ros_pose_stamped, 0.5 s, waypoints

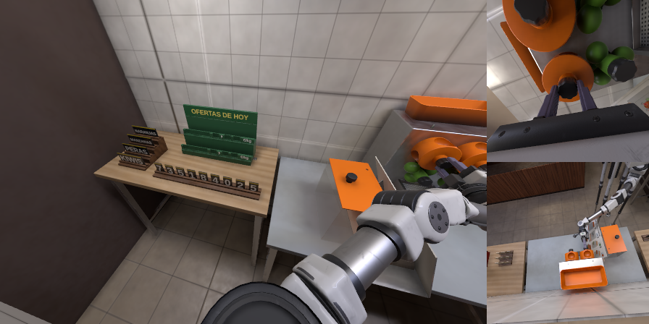R 851 -578 324, 100 -2 -1, -1 13 -99, 35. Base. Camera 252 20 712, 74 19 -65, 24 -97 0
pose: {position: {x: 0.8506, y: -0.5781, z: 0.3240}, orientation: {x: -0.462, y: 0.541, z: -0.469, w: 0.523}}
gripper: {position: 0.0345}
base: {forward: 0.0000, left: 0.0000, turn_left: 0.000}

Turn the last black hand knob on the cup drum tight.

pose: {position: {x: 0.8502, y: -0.5777, z: 0.3240}, orientation: {x: -0.461, y: 0.542, z: -0.468, w: 0.524}}
gripper: {position: 0.0525}
base: {forward: 0.0000, left: -0.0001, turn_left: 0.000}
